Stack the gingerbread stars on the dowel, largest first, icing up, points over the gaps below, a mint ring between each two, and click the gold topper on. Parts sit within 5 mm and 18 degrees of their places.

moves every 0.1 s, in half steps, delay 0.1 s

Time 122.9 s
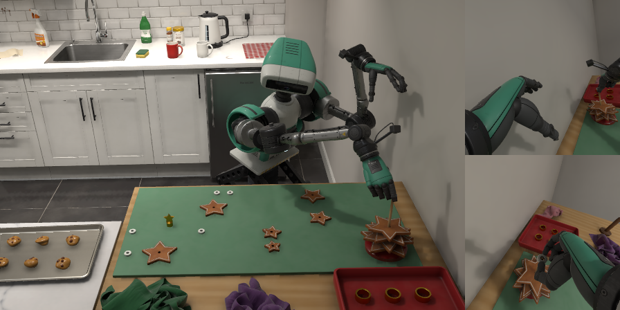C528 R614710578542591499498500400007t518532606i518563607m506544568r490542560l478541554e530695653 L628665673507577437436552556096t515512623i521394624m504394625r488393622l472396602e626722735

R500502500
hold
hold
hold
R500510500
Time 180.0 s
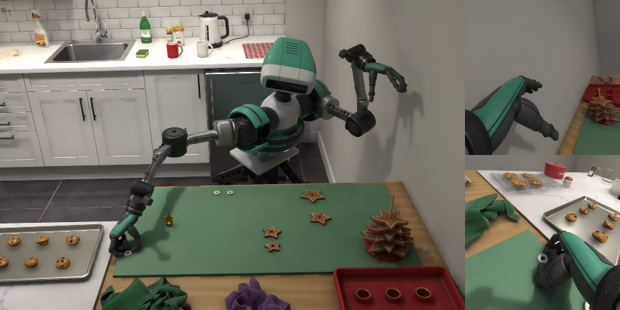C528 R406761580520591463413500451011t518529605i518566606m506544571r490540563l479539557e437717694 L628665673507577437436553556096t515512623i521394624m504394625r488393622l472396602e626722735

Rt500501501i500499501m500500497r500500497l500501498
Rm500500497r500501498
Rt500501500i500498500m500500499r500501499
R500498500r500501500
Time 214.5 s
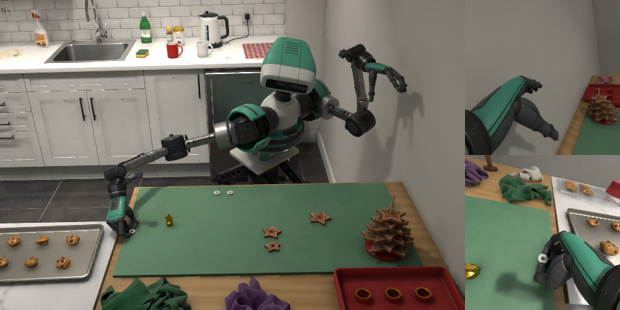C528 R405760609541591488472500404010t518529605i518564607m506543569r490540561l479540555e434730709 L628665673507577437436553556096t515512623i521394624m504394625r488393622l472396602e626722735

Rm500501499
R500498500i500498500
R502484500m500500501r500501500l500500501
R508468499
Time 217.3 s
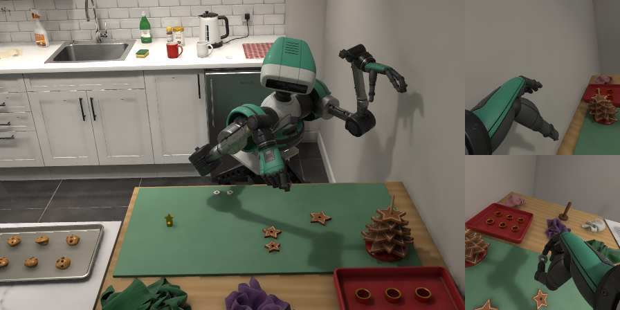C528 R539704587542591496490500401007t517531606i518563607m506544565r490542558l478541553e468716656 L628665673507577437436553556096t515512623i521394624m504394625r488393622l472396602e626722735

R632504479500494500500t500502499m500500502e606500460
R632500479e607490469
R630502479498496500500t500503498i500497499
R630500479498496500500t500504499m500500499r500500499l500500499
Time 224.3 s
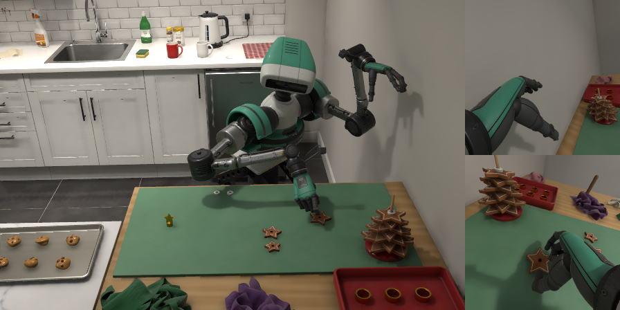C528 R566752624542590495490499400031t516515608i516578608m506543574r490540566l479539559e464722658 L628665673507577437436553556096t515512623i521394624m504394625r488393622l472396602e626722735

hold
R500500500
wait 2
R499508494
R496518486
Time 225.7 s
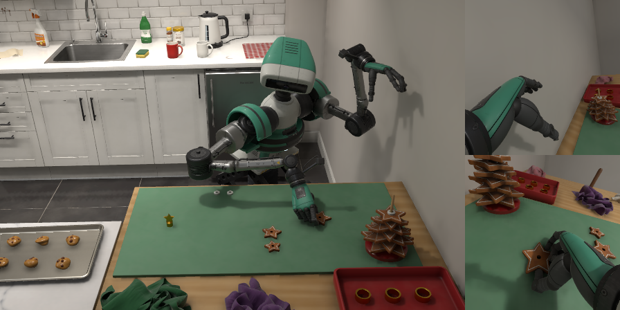C528 R565760621543590496490500400031t517516607i516579608m506543574r490540566l479539559e462722659 L628665673507577437436553556096t515512623i521394624m504394625r488393622l472396602e626722735

Rt498499501
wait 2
Rt499505500i500495500
R500504500t500511499i501489500
Ri501489500
Rt499502500i500498499
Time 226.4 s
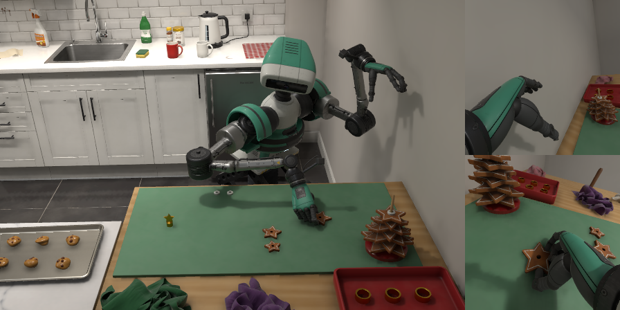C528 R565760621542590496490500400026t517518607i516575609m506543574r490540566l479539559e462722659 L628665673507577437436553556096t515512623i521394624m504394625r488393622l472396602e626722735

Rt500503498i501495497m500500498r500500499l500500499
Rt500507498i502491496m500500497r500500497l501500497
Rt500509498i502490496m500500497
Rt500510498i502489497m500500497r500500497l501501497
Rm500500497r500500497l501501497
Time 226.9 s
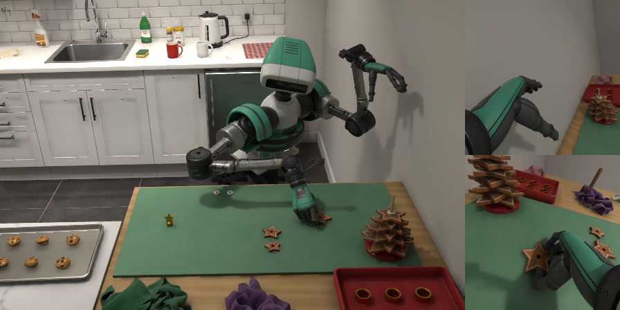C528 R565760621542591496490500400026t517518607i517574607m506543571r490540563l479539557e462722659 L628665673507577437436553556096t515512623i521394624m504394625r488393622l472396602e626722735

R500500500m500500497
R500488500500502500500m500500497r500501497l500500498
R504470498
R518444484500506500500m500500497r500501497l500500498
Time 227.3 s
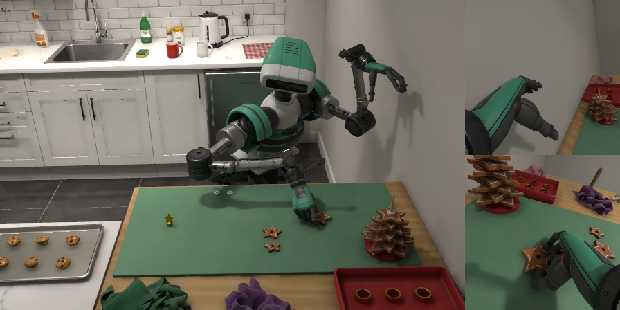C528 R565759621542591496490500401026t517518607i517574608m506543568r490541560l479540554e463722659 L628665673507577437436553556096t515512623i521394624m504394625r488393622l472396602e626722735

R530424466500510500500
R543412451500514500500t500507498i501492497m500500497r500501498l500501498e585524456
R552406444500518500500t500504499i500495499m500501498e605514454
R556402441500520500500r500501499l500501499e616502456
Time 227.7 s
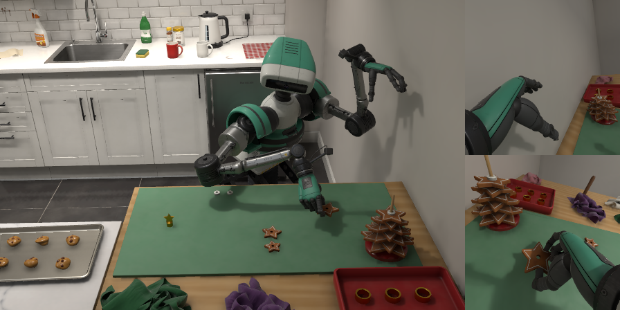C528 R571745614542591493483500401026t517518607i517574608m506544564r490542557l479540552e474727653 L628665673507577437436553556096t515512623i521394624m504394625r488393622l472396602e626722735

R556402441500520500500t500506499i501493498m500501499r500501499l500501500e619490466
R555404439498518500500i501492497e616470475
R555402439498518500500t500508498i501491497
R553404439498520500500t500509498i501490497
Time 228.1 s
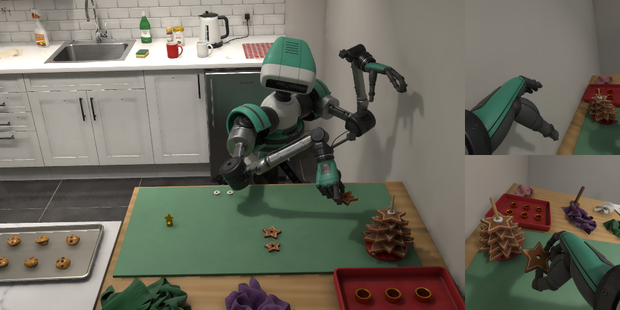C528 R583724601540591488470501405026t517518607i516574608m506545563r490543556l478541551e498724646 L628665673507577437436553556096t515512623i521394624m504394625r488393622l472396602e626722735

R557408437498520500500t501510497i502489496
R561434433496520500500
R558460431496518498500
R546484444496512498500
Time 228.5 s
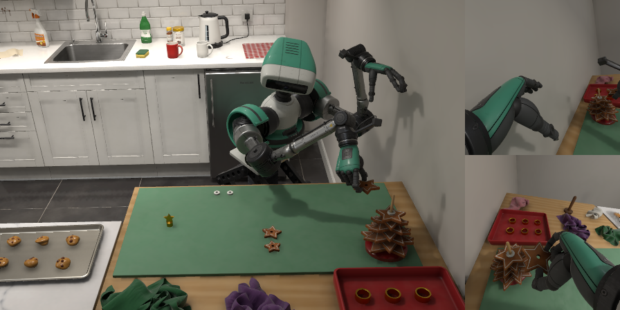C528 R595706588538591483457501410026t517519607i516574608m506545563r490543556l478542551e523711647 L628665673507577437436553556096t515512623i521394624m504394625r488393622l472396602e626722735

R528496465496508498500
R512500481
R501500492
hold
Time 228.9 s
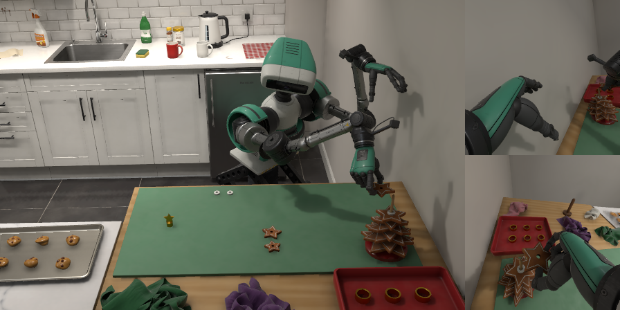C528 R602704580537591480452500412026t518519607i516574608m506545563r490543556l478542551e534704653 L628665673507577437436552556096t515512623i521394624m504394625r488393622l472396602e626722735

R498502500500502500500
R500500500
R500498500500500500500
R500498500
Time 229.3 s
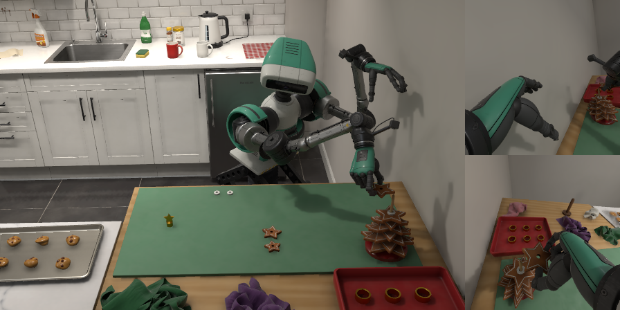C528 R602705580537591480451500413026t518519607i516574608m506545563r490543556l478542551e535704653 L628665673507577437436552556096t515512623i521394624m504394625r488393622l472396602e626722735

hold
R500500500
R508500499500498502500
R520502500503498506500
R532502498503496508500
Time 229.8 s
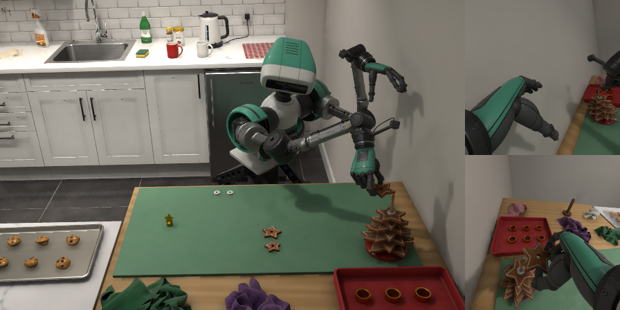C528 R603705579537591480452500412026t518519607i516574608m506545563r490543556l478542551e535704653 L628665673507577437436553556096t515512623i521394624m504394625r488393622l472396602e626722735

R542502499503494510500
R534502500503496508500
R518500502501498506500e558452566
R504498502e533468542
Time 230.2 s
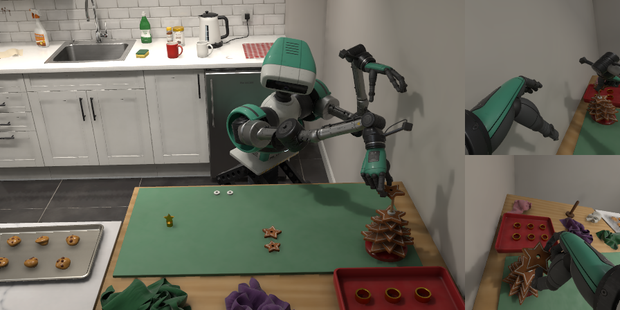C528 R610706579532593484455500411026t518519607i517574608m506545563r490543556l478542551e548695663 L628665673507577437436552556096t515512623i521394624m504394625r488393622l472396602e626722735

Re514486518
hold
Rt499509497
hold
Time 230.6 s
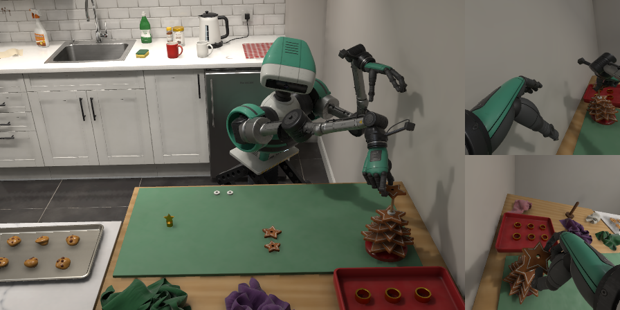C528 R610706579531594484455499411026t518519607i517574608m506545563r490543556l478542551e552691669 L628665673507577437436553556096t515512623i521394624m504394625r488393622l472396602e626722735

R502506500e487518477
R500520502e466542450
R500542500e459560444
R502558498e465556456
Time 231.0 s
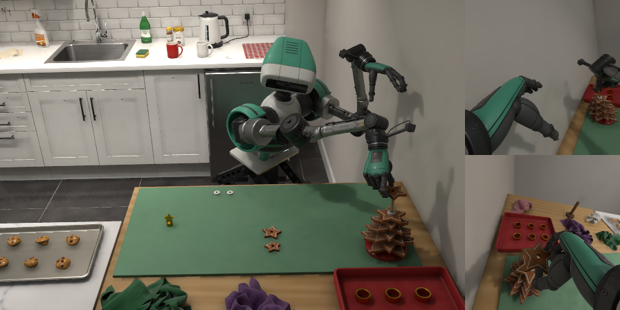C528 R611707580530594483455499411026t517519607i516574608m506545563r490543556l478542551e549695664 L628665673507577436436553556096t515512623i521394624m504394625r488393622l472396602e626722735

R504568498
R506562499
R506544501
R504528500
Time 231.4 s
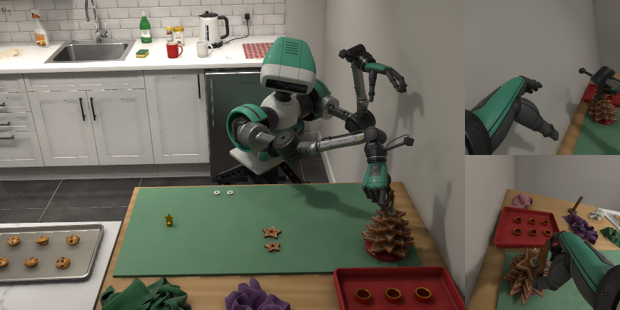C528 R611719579531594483455499411025t517520606i517574608m506545563r490543556l478542551e543706656 L628665673507577437436552556096t515512623i521394624m504394625r488393622l472396602e626722735

R502516500
hold
Rt498507499
hold
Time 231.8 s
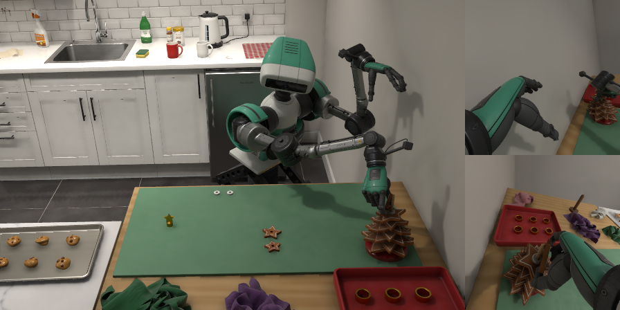C528 R612722580531594483455499411025t518520606i517575607m506545563r490543556l478542551e542708656 L628665673507577436436553556096t515512623i521394624m504394625r488393622l472396602e626722735

hold
hold
hold
hold
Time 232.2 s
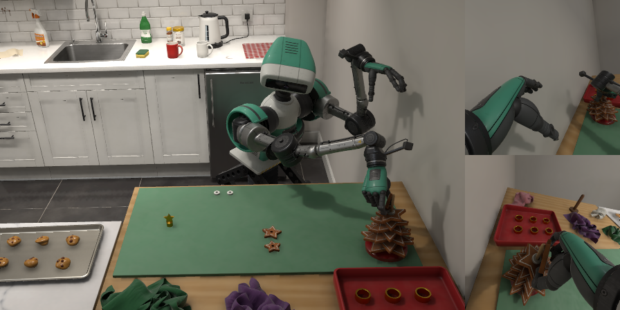C528 R612722579531594483455499411025t518520606i517575607m506545563r490543556l478542551e542708656 L628665673507577436436553556096t515512623i521394624m504394625r488393622l472396602e626722735

R504508498t499505500i501492498
Rt499502500i500497500
Rt500499500i500501500
Ri500501500
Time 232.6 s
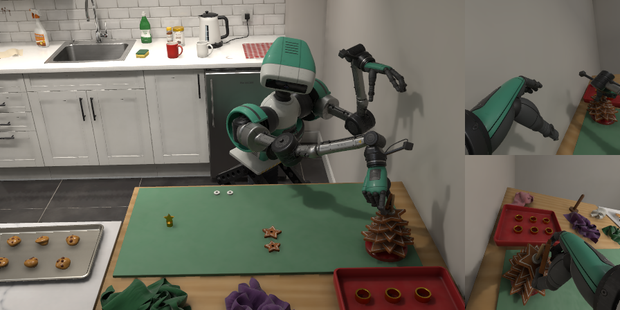C528 R612722579531594483455499411026t517519606i516575607m506545563r490543556l478542551e542708656 L628665673507577437436553556096t515512623i521394624m504394625r488393622l472396602e626722735

Rt500498500i500502500
R500498498t500497501i500502500
R496482502500498500500t499495504i499505504m500499502r500499502l500500501
R489466507500496500500t498495504m500499506r500499504l501498503
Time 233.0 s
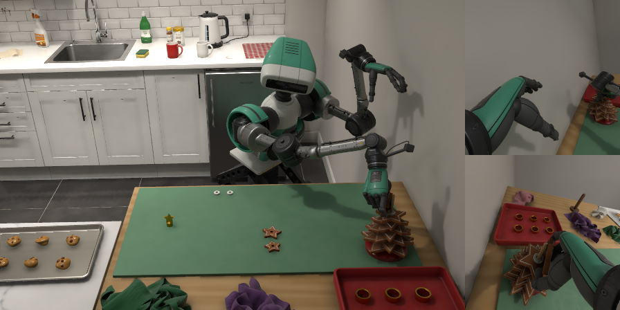C528 R612723579530594484455499411029t518517606i516577607m506545563r490543556l478542551e543708656 L628665673507577437436552556096t515512623i521394624m504394625r488393622l472396602e626722735

R468456516502486500500t498497503i499502503l501498505
R443452527502474498500t499502498i500497497m500500509r500498508l501498507
R416462542502462498500t500505496i501494496
R400472556502454498500e358540458
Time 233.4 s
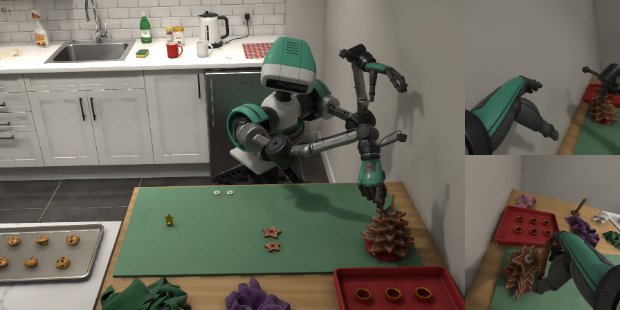C528 R606715582532594487464500407034t516513610i515580611m506544570r490541561l479539556e533709651 L629665673507577437436552556096t515512623i521394624m504394625r488393622l472396602e626722735

R391484567502448500500t501504498i501496499
R392494573504446500500t500501500i500499500
R392498575504446500500t500504500i500495499m500500499r500501499l500500499
R390498573504448500500t500508499i501492498m500500497r500500497l500500497
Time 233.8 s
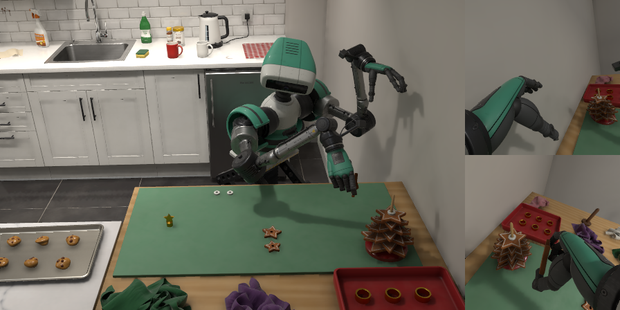C528 R585711596536593499498500400027t516518606i516576608m506544574r490540566l479539559e504718645 L628665673507577437436552556096t515512623i521394624m504394625r488393622l472396602e626722735

R390498573504448498500t501510498i502491497l501500497e357504539
R390500573504446498500i502490497m500500497r500500497
R392504573504446500500t501511497m500500497r500500497l501501498
R394510573504444500500i501490497m500500497r500500497l501500498
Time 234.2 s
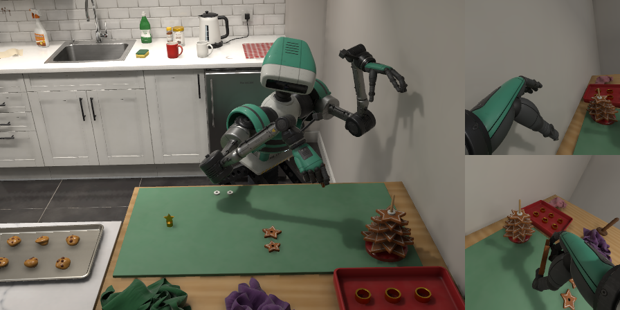C528 R562712611534593514535501406026t516518607i517575608m506544571r490540563l479539556e474720652 L628665673507577437436553556096t515512623i521394624m504394625r488393622l472396602e626722735

R396518572504444500500m500500497r500500497l500500498e371426620
R396524572504446498500m500500497r500500497l500500498e398432625
R397534570504446498500e425460613
R401546568504446498500m500500497r499501498l500501498e446488593
